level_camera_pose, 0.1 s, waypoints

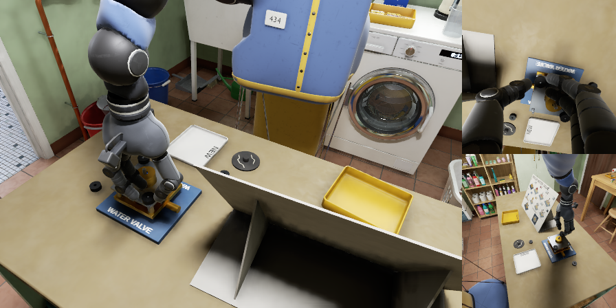R -145 446 399, 0 100 0, -94 0 34, 26, tips 0 -25 177, 15 23 178, -15 24 178. Camera 552, 2 66 75, 100 -3 0
R464611350500600500406500534026t500500500i500500500m500500500

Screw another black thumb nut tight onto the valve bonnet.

R464611350500600500400500492026
